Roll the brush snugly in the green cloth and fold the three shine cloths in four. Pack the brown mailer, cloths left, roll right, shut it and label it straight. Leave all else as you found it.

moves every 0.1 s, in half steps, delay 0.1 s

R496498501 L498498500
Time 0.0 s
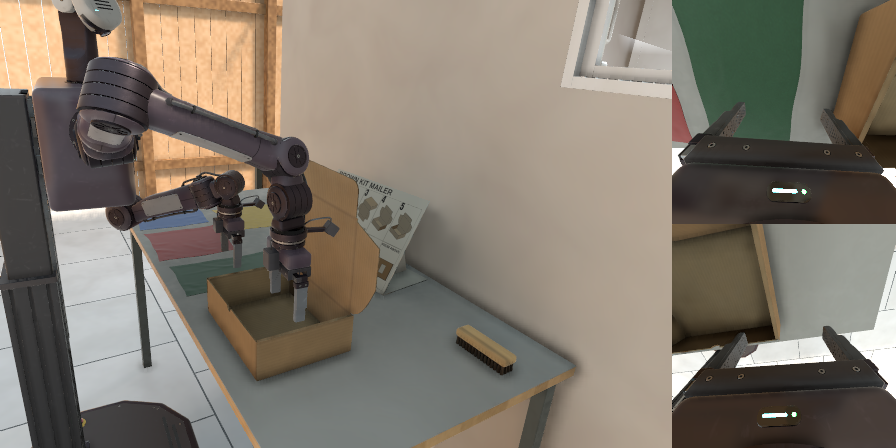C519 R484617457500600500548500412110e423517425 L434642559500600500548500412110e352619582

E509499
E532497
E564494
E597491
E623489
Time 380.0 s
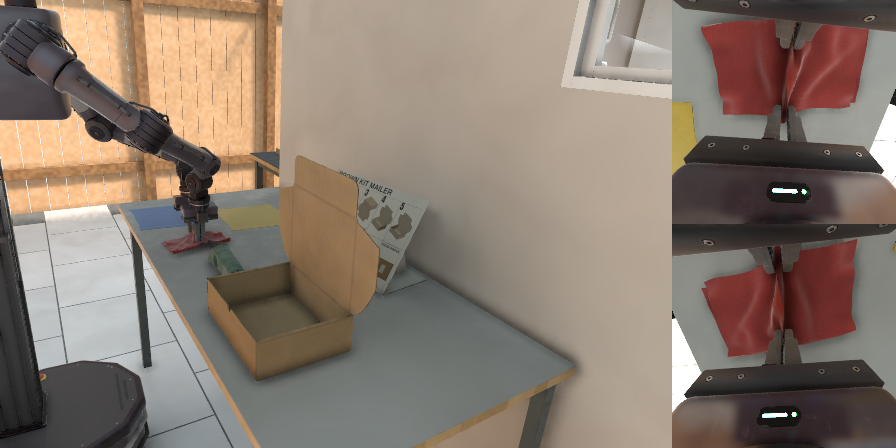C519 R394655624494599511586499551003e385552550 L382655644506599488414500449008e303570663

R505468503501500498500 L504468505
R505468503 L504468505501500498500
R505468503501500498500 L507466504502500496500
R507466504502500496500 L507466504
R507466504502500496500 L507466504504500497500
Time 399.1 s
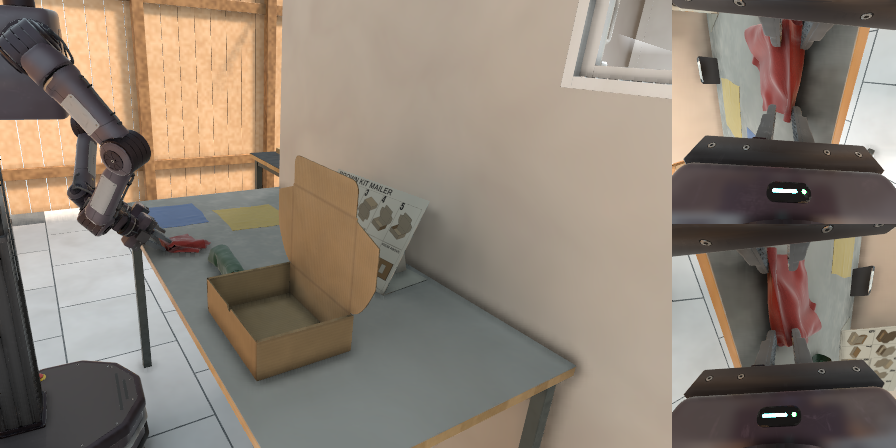C519 R371657611560562550554422532022e375564538 L360657630574561528446579469022e287572670

hold
R484498491e491508491 L484498491
R472496485502500501503e483516482 L472496485
R468492483503500499503e478518477 L469492481498498499500
R473488483500500500505e482512474 L473488483498498499504
R482482488495500504500e498498467 L481482490496500507500
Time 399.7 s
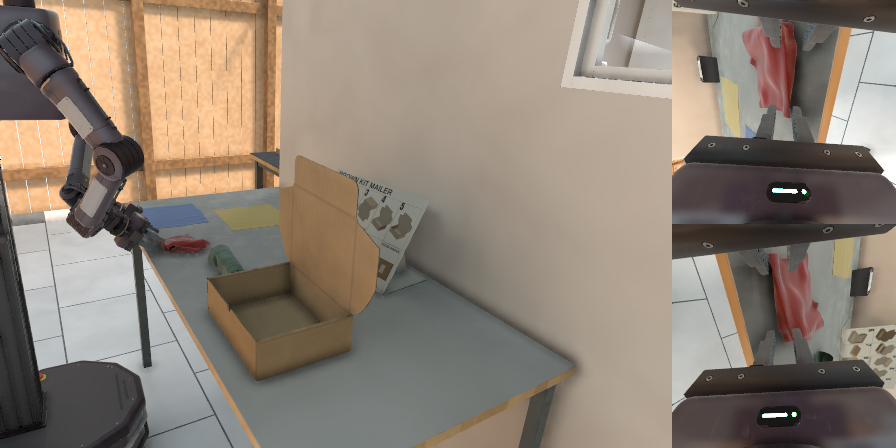C519 R365655607560562551554422531027e371567533 L354655627574562528447578468022e285573669

R491474491492500511503e512486457 L488474498493500512508
R496464491491500516500e521476445 L491464504491500516500
R498456492490500518500e521470441 L491456504490500519500
R502458492490500519500e523466442 L494458506487500520500
R506464494489500521500 L498466508487500520500
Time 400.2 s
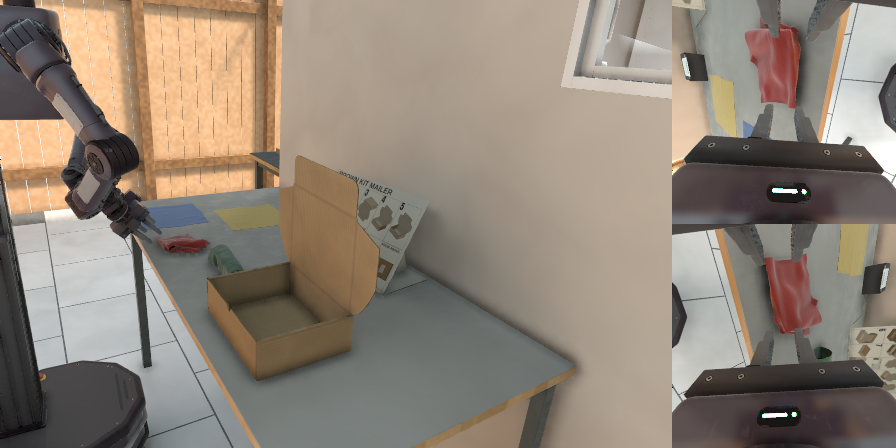C519 R364646605550574544565434538030e375561519 L351646627563575522435565461030e282567681

R514468499489500521500 L504470514487500520500
R521470503489498521503 L511470517487500520500
R528476504489498521500 L515474522490500519503
R530478503488500518500 L518476526490502519500
R533482502489500517500 L520480527489502517500e449516477
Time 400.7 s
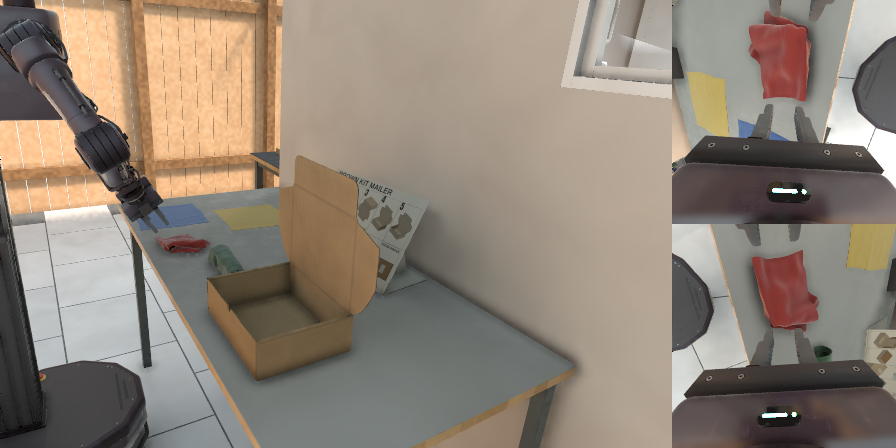C519 R371638606534587536576452544033e375555506 L355638633547587513424547455030e268563686

R535486503489498517500 L520484529491502516500e465526463
R534490505491498516500 L523488529491502516500e483534452
R531492506492500514500 L520492527492500514500e494534451
R516494504 L509496516e501522469
L502498505e501508489
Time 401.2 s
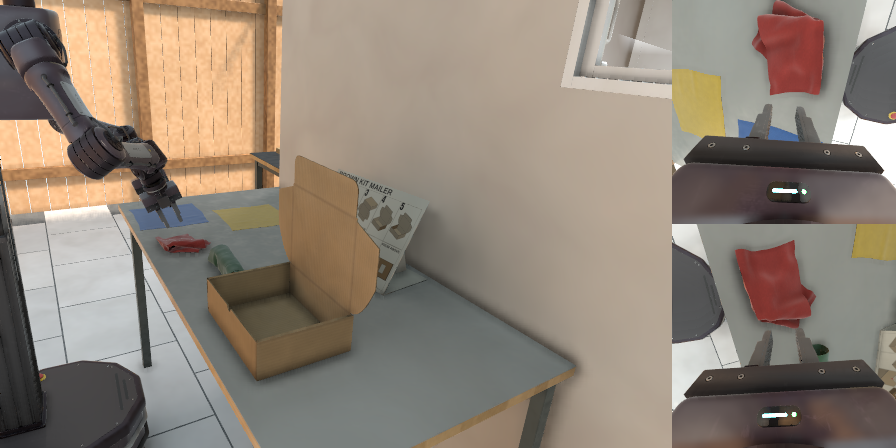C519 R380636607523593529581465547033e372559508 L361636640536593506419535452033e263570676

R496498498 Le504502497
L498496499500500500500
hold
hold
hold
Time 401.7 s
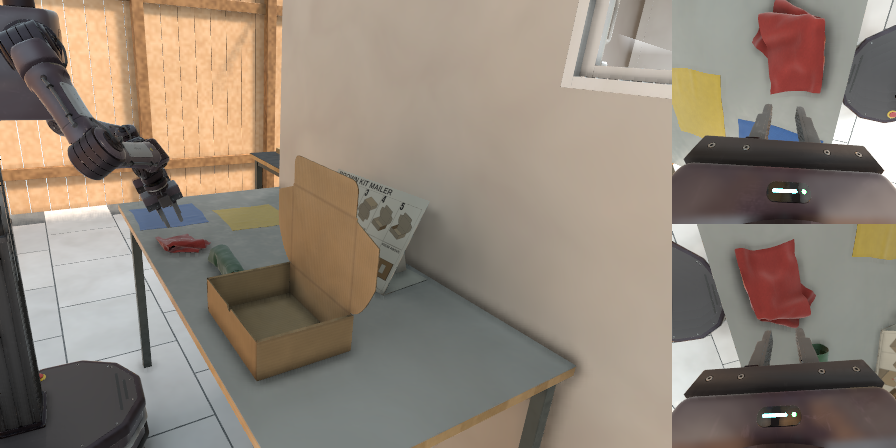C519 R380635607523593529581465547033e372559508 L361635640536593506419534452033e263570676

hold
R504500500498496504500 L506506501501506503500
R512500499496494507500 L516512504501514507500
R521500500498494508500 L524514506501518510500
R522500501497492510497 L526516507502518513497
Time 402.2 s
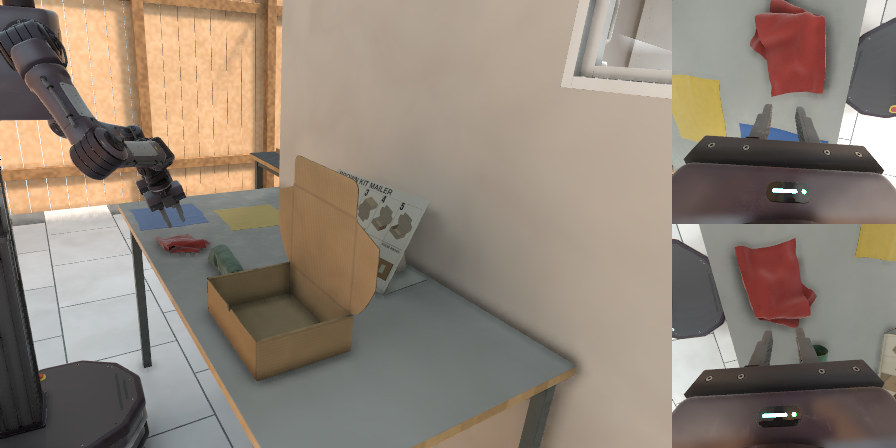C519 R382636607518594529581469551033e373559510 L364638641532595504414531460033e268573673

R522500501497492510497 L526518507502520513500
R521498503497492510500 L524520506502522513500
R522498505496490512500 L524522506501524514497
R523500508495490513500 L523522508503526515497
R526502512496490512500 L521524507503526515500
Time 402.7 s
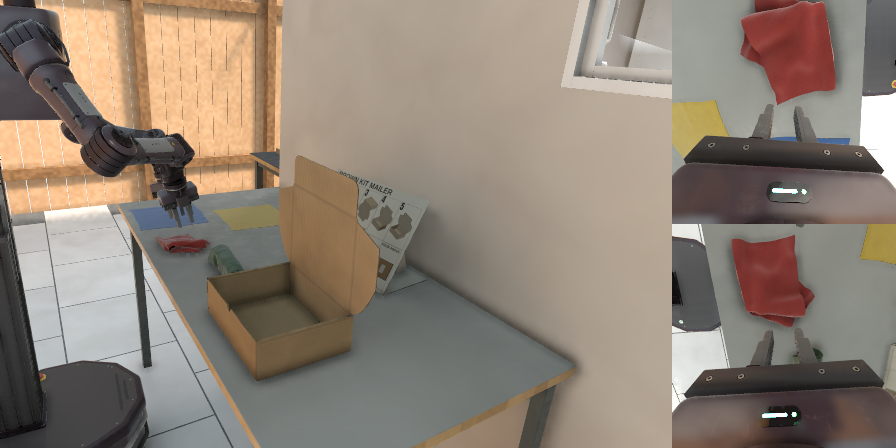C519 R389636609505596526579480558030e377558516 L371644643519598500404519480027e283574668

R527502513496490512497 L515526506503526515500
R526500512495490513500 L512524504502526517500
R525500513495488513500 L507524504502526517497
R524502515496488512500 L504524502501526514500
R524502515497488510500 L499524502502522513500
